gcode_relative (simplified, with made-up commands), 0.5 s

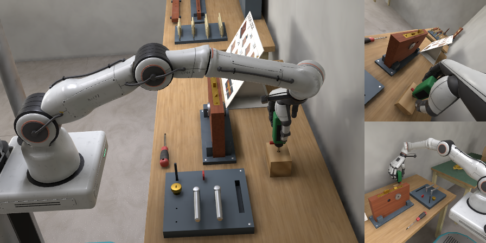R 765 160 167, 2 0 -100, -12 99 -1, 61, tips 22 25 177, 30 107 178, 6 107 178, -17 108 173, -40 110 155. Base. Camera 503 -978 1021, -4 82 -57, 100 0 -8

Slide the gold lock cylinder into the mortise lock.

G91 G1 X-9.2 Y-3.1 Z86.5 A0.0 B0.0 C0.0 S60.2
